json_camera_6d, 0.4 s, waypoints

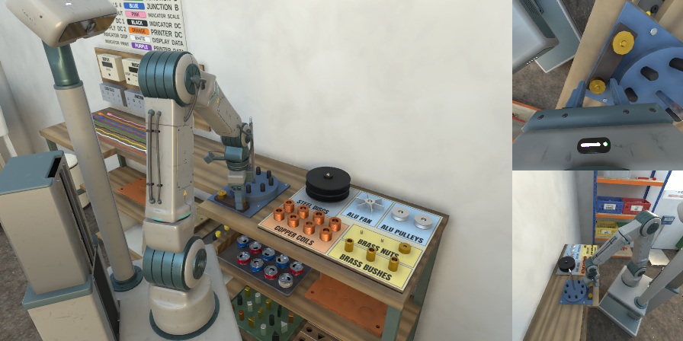R -48 93 1123, 4 87 49, 10 -49 86, 46. Base. Camera 668, -4 -87 -49
{"arm": {"position": [-0.048, 0.093, 1.123], "rotation": [-0.994, -0.016, 0.108, 0.102, -0.495, 0.863], "gripper": 0.046}, "base": [0.000, 0.000, 0.000]}

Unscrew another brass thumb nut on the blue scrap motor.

{"arm": {"position": [-0.048, 0.093, 1.123], "rotation": [-0.994, -0.015, 0.108, 0.101, -0.495, 0.863], "gripper": 0.016}, "base": [0.000, 0.000, 0.000]}
